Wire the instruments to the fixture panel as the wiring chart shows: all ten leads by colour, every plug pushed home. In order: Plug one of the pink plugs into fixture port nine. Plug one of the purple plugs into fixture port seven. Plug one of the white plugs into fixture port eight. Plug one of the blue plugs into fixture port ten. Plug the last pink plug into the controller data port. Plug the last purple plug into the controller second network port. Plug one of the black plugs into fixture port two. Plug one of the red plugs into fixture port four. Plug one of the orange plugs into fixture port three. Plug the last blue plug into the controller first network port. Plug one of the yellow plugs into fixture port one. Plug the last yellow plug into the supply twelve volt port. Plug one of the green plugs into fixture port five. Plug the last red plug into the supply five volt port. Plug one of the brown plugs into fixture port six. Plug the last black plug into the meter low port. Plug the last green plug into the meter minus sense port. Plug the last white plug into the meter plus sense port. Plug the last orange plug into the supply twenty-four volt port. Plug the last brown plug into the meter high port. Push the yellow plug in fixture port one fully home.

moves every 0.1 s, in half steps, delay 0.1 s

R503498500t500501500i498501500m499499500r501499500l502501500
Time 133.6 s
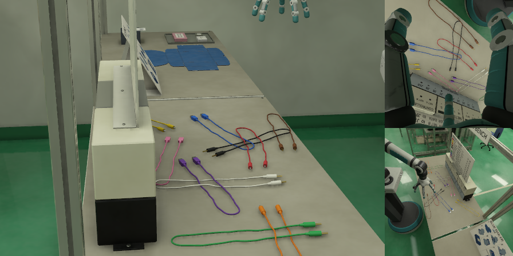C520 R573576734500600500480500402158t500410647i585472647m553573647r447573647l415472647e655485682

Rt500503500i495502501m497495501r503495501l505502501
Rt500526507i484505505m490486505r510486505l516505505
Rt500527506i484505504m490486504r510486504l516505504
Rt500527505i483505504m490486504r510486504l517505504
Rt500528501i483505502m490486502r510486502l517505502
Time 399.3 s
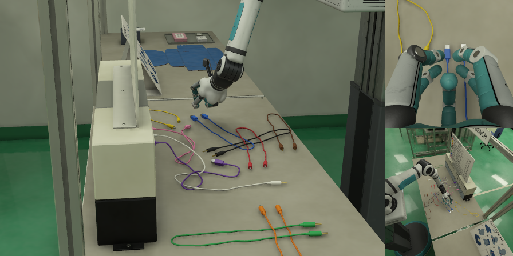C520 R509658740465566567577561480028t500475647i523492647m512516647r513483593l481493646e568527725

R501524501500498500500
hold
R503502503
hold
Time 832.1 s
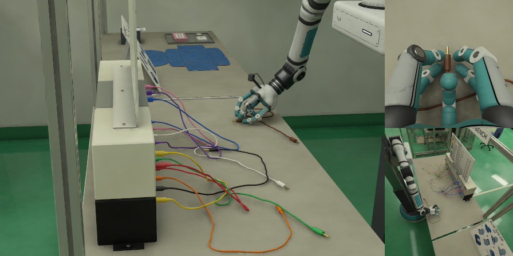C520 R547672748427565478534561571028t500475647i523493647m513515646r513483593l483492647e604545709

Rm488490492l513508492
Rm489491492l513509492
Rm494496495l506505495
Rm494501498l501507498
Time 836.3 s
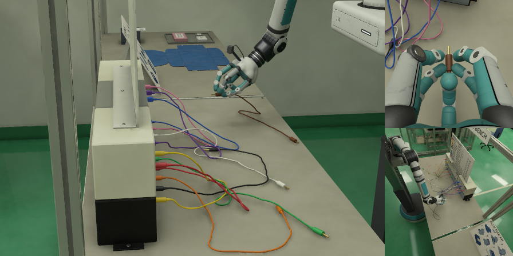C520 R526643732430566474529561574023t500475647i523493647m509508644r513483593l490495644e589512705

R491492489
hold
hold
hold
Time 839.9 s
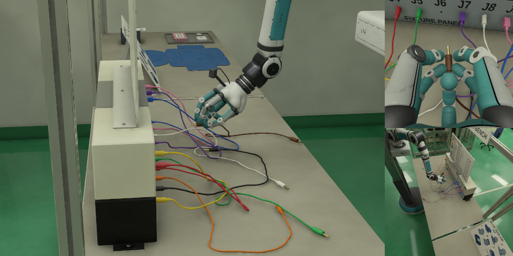C520 R508645657427567483539560570023t500475647i523493647m509508644r513483593l490495644e572505647

R430526454500510497500
R435530459501510499500
R441532470501508499500
R450532478501506499500
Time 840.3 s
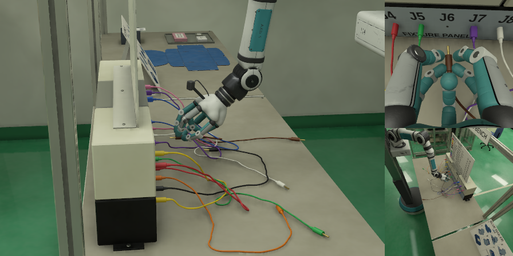C520 R491652646428568489546559566023t500475647i523493647m509508644r513483593l490496644e558513635

R461528486
R473522491
R484514496
R490506499
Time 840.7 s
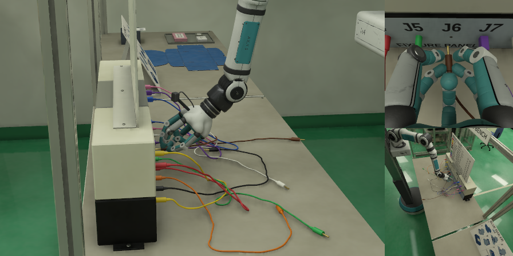C520 R483659644428569491548558566023t500475647i523493647m509508644r513483593l490496644e555519632

hold
hold
hold
hold
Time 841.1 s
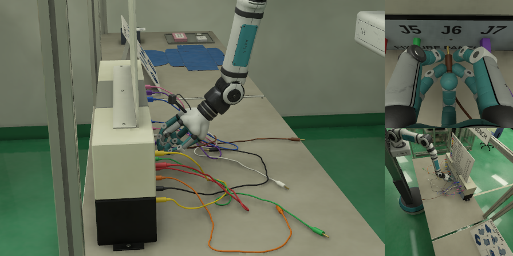C520 R482659644428569491548558566023t500475647i523493647m509508644r513483593l490496644e555520631

hold
R501496501
hold
hold
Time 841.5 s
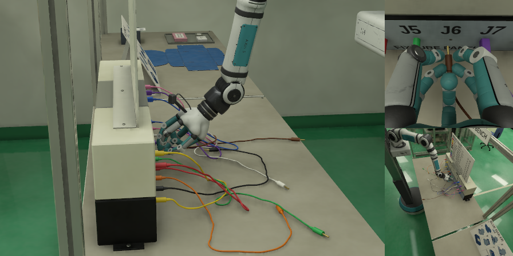C520 R482659644428569491548558566023t500475647i523493647m509508644r513483593l490496644e555520631

hold
R499498499499502501500
R494500500500504503500
R490500499500506503500
R489500498500508503500
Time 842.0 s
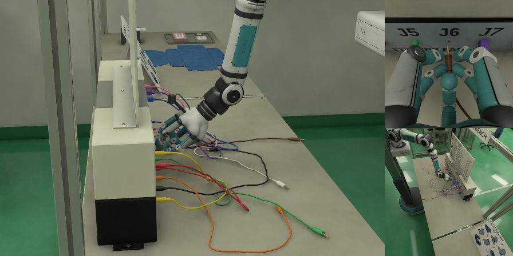C520 R480659644427568493549559564023t500475647i523493647m509508644r513483593l490496644e554521631

R489500498
R490498499
R492498500
R493498499
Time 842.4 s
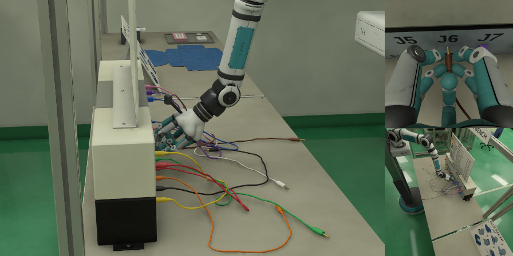C520 R477660644426567494550560563023t500475647i523493647m509508644r513483593l490496644e554522630

hold
hold
hold
R499498499500500506500
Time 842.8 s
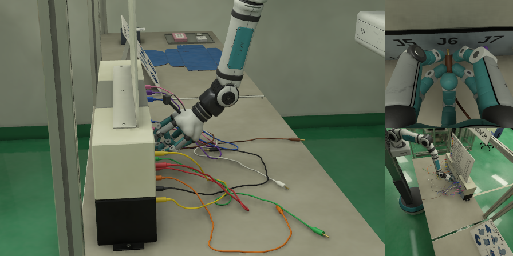C520 R477660644426567494550560563023t500475647i523493647m509509644r513483593l490496644e553522629

R494498497500500511500
R491498497499500513500
R490496499499500513500
R493496499499500510500
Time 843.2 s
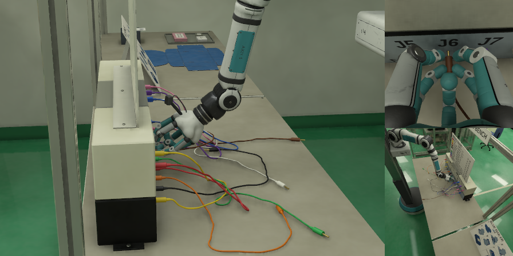C520 R476660644422562494546563563023t500475647i523493647m508510644r513483593l489498643e554524630

hold
hold
Rt500507500i494501499
hold
Rt500505500
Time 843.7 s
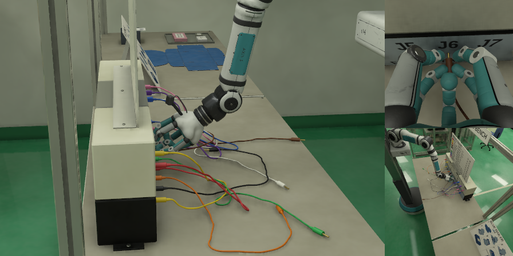C520 R475659644420560494544565562021t500479647i520493647m508510644r513483593l491498643e554525630

hold
hold
Rl510504494
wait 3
R497498500500500508500
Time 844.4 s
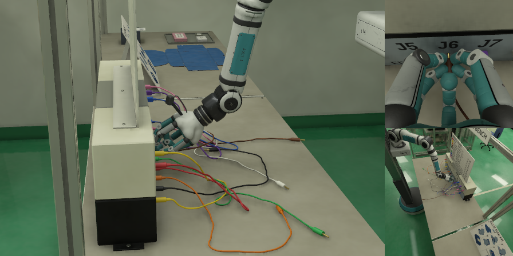C520 R475659644420560494544565562019t500482647i517494646m508510644r513483593l491498643e554525630

R497496500501500514500
R499496499499500516500
R500494500498500517500
hold
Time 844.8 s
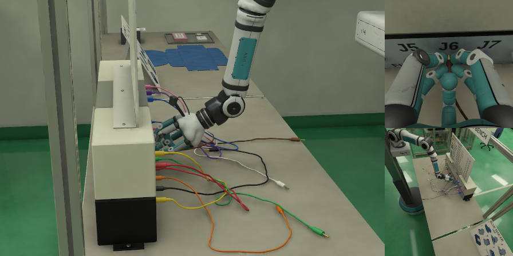C520 R475659644415553494538569562018t500482647i517494646m508509644r513483593l491498643e554528631

R500496500500500506500
hold
hold
Rt500502500i498501501
Rl511504493
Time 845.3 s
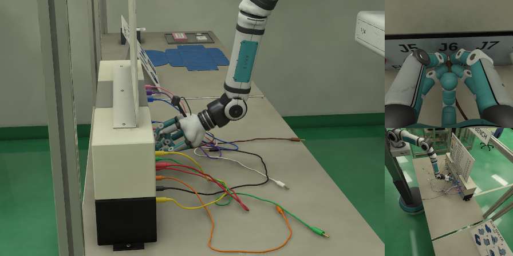C520 R475658644413549493535570562018t500482647i517494646m508508644r513483593l491498643e555530632

Rm493493495
hold
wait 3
R499498499
hold
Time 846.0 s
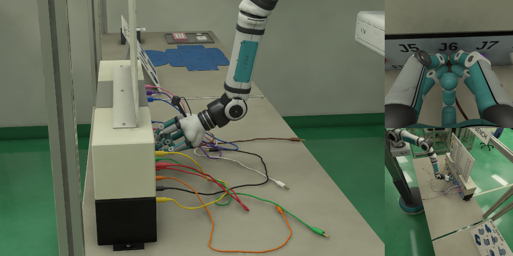C520 R475658644413549493535570562017t500484647i515495647m508508644r513483593l491498643e555530632

hold
R499502499
R499508499
hold
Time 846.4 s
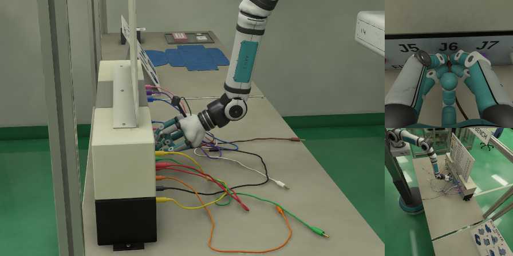C520 R475659644413549494535570562017t500484647i515495647m509507644r513483593l492498643e555531631

hold
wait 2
R499498499
R499494499
R497492497
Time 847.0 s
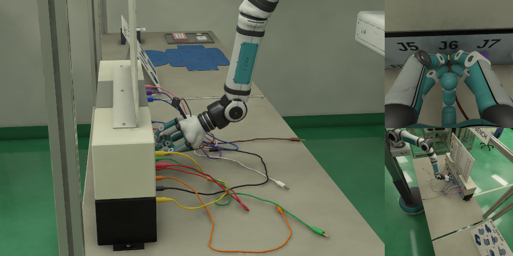C520 R475659644413549494535570562017t500484647i516494647m509507644r513483593l492498643e555531631

hold
R499494499
hold
hold
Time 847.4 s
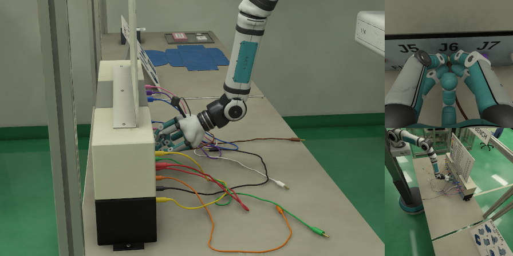C520 R475659644413549494535570562017t500484647i516495647m509507644r513483593l492499643e555530631

hold
Rm504506500l493498500
hold
hold
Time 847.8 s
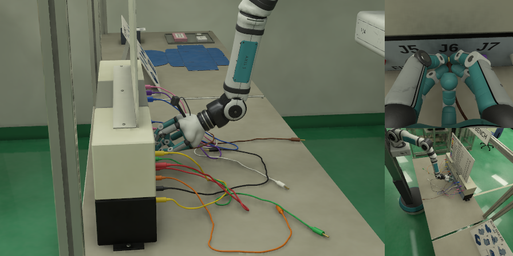C520 R474658644413549493535570562018t500484647i515495647m509509643r513483593l490498642e555530631

Rm504507501l493497501
Rm502505502l493496503
Rm500503502l495497503
Rl498498503
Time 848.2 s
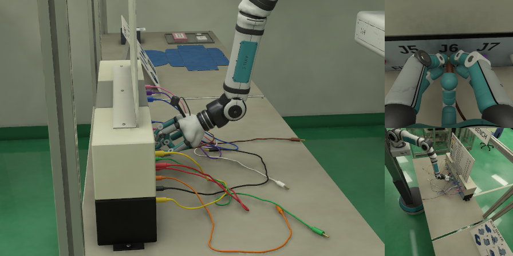C520 R474658644413549493535570562024t500484647i515495647m514517646r513483593l481494645e555530631

Rm498500501
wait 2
R506498500501500496500
R508500500501498493500
R513502501500496489500
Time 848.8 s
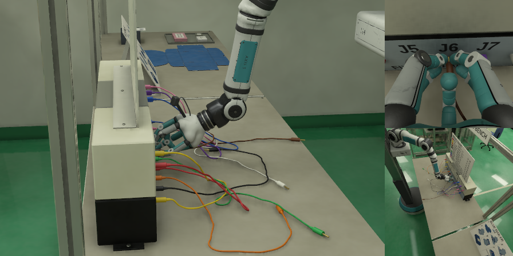C520 R475659644414550494536570562023t500484647i515495647m512517647r513483593l480493646e555530631

R516504504501496484500
R516502504502496483500
R514502502502498486500
R514502502501498487500
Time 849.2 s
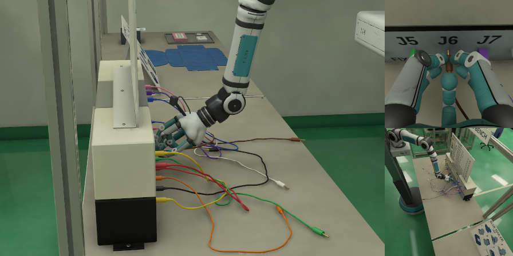C520 R477660644420559492541565564023t500484647i515495647m512517647r513483593l480493646e555526632

R510500501501498490500
R506498503
hold
hold
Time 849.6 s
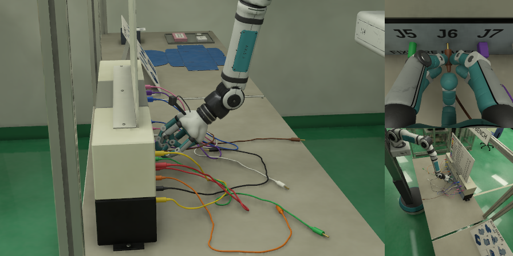C520 R479660645424564491545562565023t500484647i515495647m512517647r513483593l480493646e555524632

hold
Rt500492500i507498500m495493499l507503500
Rm495492498l508503499
Ri507498500m494491497l510503497
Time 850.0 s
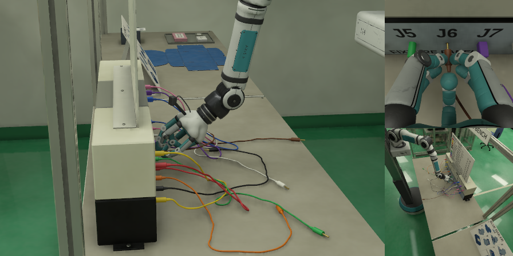C520 R479660645424564491545562565023t500479647i518494647m510514646r513483593l483495647e555524632

Rm493491495l511504495
Rm493491495l511504495
Rm493491494l511504495
Rm492491494l511504494
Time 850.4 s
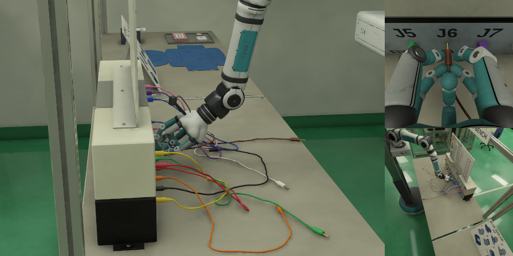C520 R479661645424564491545562565021t500476647i523492647m506507644r513483593l491497645e555524632

Rm492491493l511505493
hold
hold
R500496497
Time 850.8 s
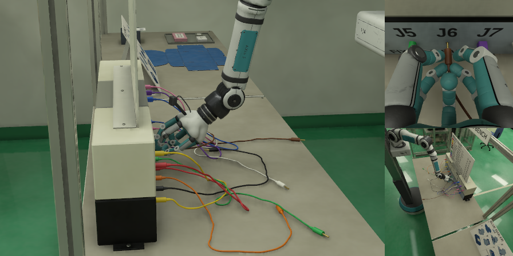C520 R480661645424564491545562565020t500476647i523492647m506506645r513483593l492496645e555524632

R501494496
R498494496
R497494497
R494494497
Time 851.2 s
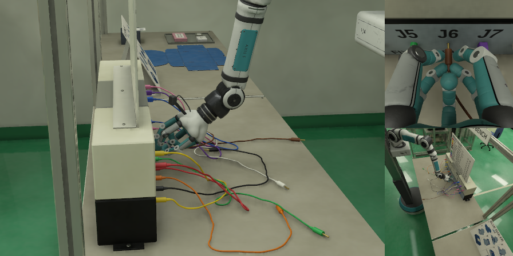C520 R479660645424564491545562565020t500476647i523492647m506506644r513483593l492496645e555523632

R491496497
R491496497
R491496497
hold
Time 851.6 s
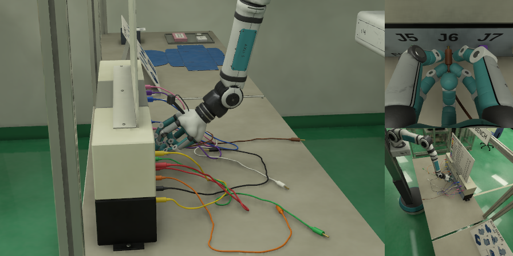C520 R478659644424564491545562565020t500476647i523492647m506506644r513483593l491496645e555523631

hold
hold
R493496499
R489496498
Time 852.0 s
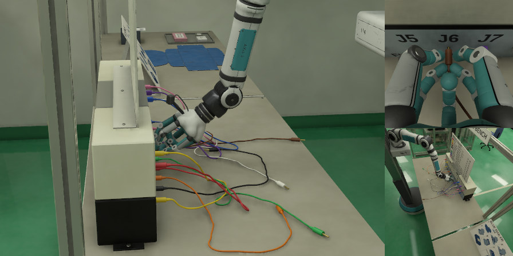C520 R478659644424564491545562565020t500476647i523492647m506506644r513483593l491497645e555523631

R486494498
R483492498
hold
hold
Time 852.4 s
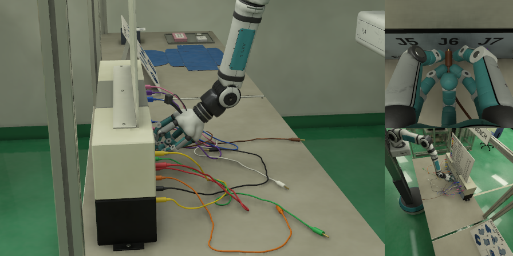C520 R477659644424565491545561565021t500476647i523492647m504509645r513483593l490499645e554523630

Rm494489493l513502493
hold
R487494499
R484494499
R482494499
R479494499
R480494498
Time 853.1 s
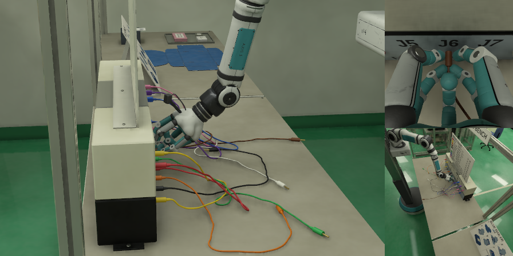C520 R476659644424565491545561565021t500476647i523492647m504509645r513483593l490499645e554523630

hold
R486494498
R492498500
R494500500
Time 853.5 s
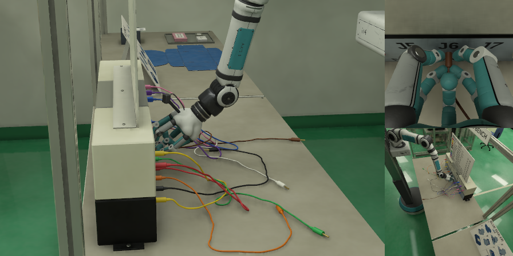C520 R475659644424565491545561565021t500476647i523492647m504510645r513483593l489500645e554523630

R494500500
hold
R493496499
hold
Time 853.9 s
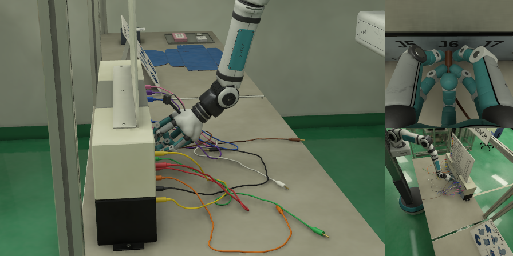C520 R476659644424565491545562565021t500476647i523492647m505508645r513483593l490498645e554523630

Rm503504500l496498500
Rm504506501l493498501
hold
Rm505505500l494496500
Rm505505500l494496500
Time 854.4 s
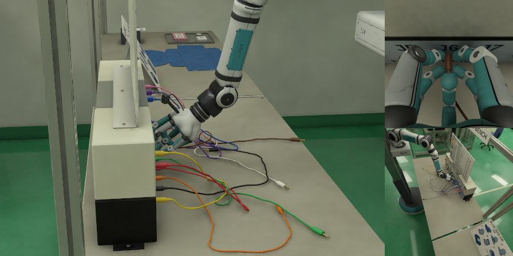C520 R474659644424564491545562565025t500476647i523492647m508513645r513483593l484497646e554523630

Rl496498500
Rm502502501l499499501
R503498500
Rm500499501
hold
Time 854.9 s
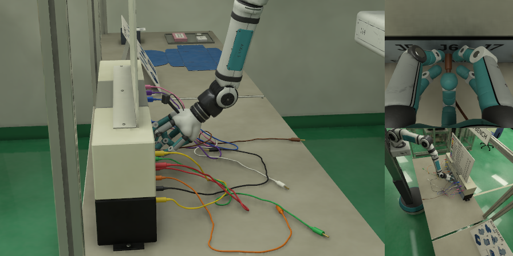C520 R475659644424564491545562565029t500476647i523492647m512518646r513483593l480494646e554524630

hold
R506492500
R511486500
R523476502
R537468504500500497500
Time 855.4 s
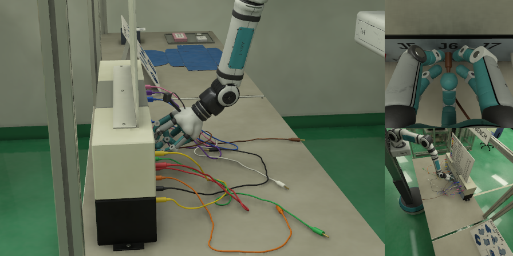C520 R477656644424564491545562565028t500476647i523492647m512517646r513483593l480494646e555520631

R557466509500504494500
R576468516500508494500
R591476525500514494500
R603484533500518492500
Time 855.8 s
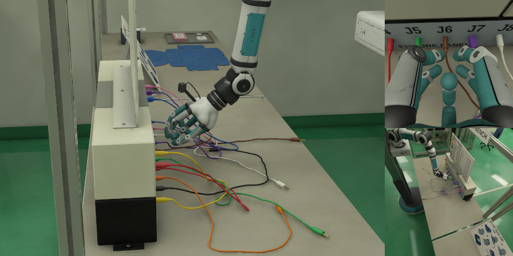C520 R493650648426567496551560562028t500476647i523492647m512517646r513483593l480494646e560509635

R610492537500522489500
R615496541500526489500
R616498542500526489500
R616500542498526487500
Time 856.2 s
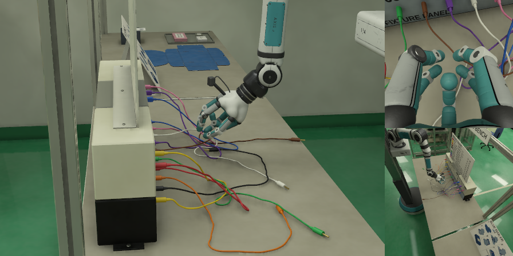C520 R517649658432573508566555551028t500476647i523492647m512517646r513483593l480494646e569503644

R615500541498526487500
R613500540498526487500
R605508537498524490500
R589518533498522490500
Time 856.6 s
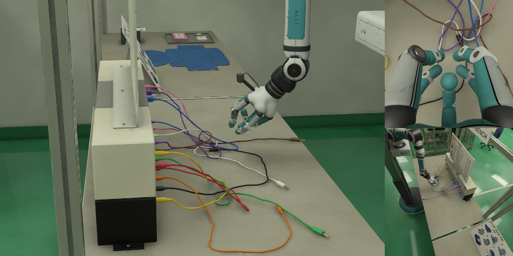C520 R539650666440578518578551538028t500476647i523492647m512517646r513483593l480494646e578499650

R566530523498516493500
R542534514498510496500
R521532506500506497500
R507524501
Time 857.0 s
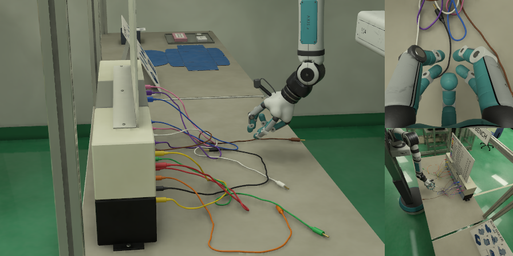C520 R551657671446581523583548529028t500476647i523492647m512517646r513483593l480494646e585503657

R501512499
hold
hold
R494504500
R487510505
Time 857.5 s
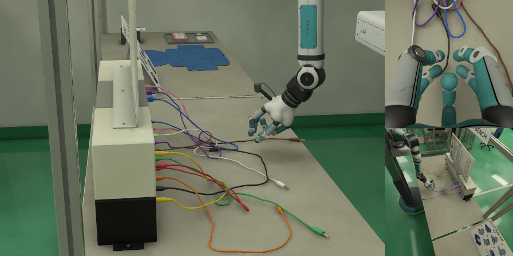C520 R552659671446581523583547528028t500476647i523492647m512517646r513483593l480494646e585507657

R478520509
R472528512
R472534510
R478534506
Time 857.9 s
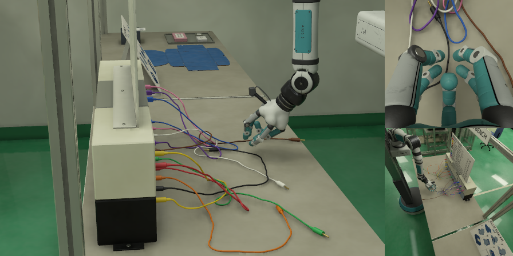C520 R547664674446581523583547528028t500476647i523492647m512517646r513483593l480494646e582511657

R487530505
R496522502
R501514499
R501508499
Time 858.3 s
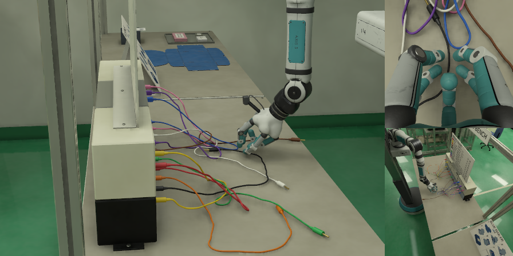C520 R544671675446581523583547528028t500476647i523492647m512517646r513483593l480494646e580519657

hold
R501500499m499500501
Rl499501502
Rm498502502l498502502
Rm494495500l506504500
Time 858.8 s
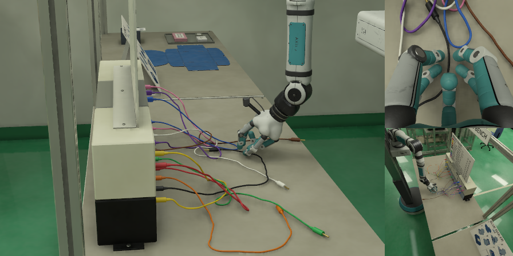C520 R544671675446581523583547528028t500476647i523492647m512515647r513483593l481493647e580519657

Rm491491495l512506495
Rm491491494l511506494
Rm494494495l508504495
hold
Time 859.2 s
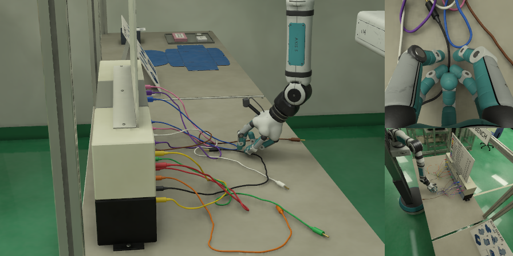C520 R544672675446581523583547528020t500476647i523492647m504507642r513483593l492499642e580519657

hold
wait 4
R510498498500496500500
R521498495500494500500
R532498492500492500500
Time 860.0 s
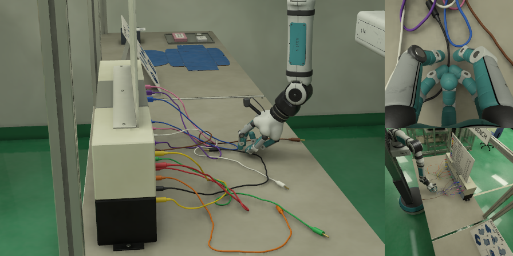C520 R546672675446581522583547530020t500476647i523492647m504507642r513483593l492499642e582519658

R538498492500490500500
R542498493500488500500
R544498491500488500500
R542498490500490500500
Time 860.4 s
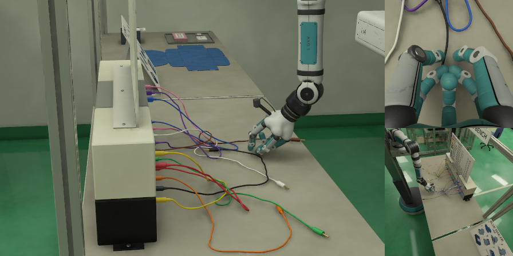C520 R554672673444581518580547537020t500476647i523492647m504507642r513483593l492499642e589519662

R542500490500490500500
R542500490
R542498490500496500500
R541498489500496500500
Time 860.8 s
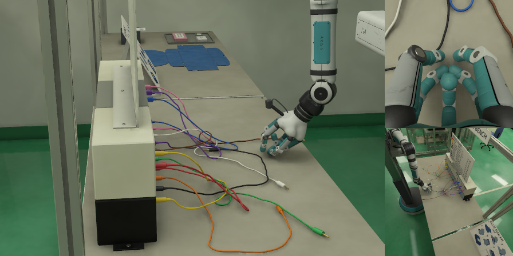C520 R563672671443581515578547541020t500476647i523492647m504507642r513483593l492499642e597519665

R541498489500496500500
R541498489500496500500
R542498490500496500500
R542500490500496500500
